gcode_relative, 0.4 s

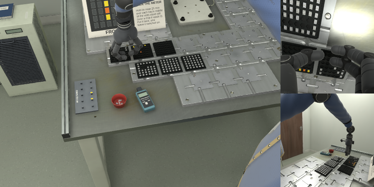R 873 -154 59, 0 0 -100, 59 81 0, 13, tips 0 -18 159, 15 17 160, -15 17 160. Base. Camera 195 644 1046, 39 -50 -77, -82 -58 -3

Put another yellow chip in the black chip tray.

G91 G1 X8.6 Y86.4 Z-0.3 A0.0 B0.0 C24.8 S12.4
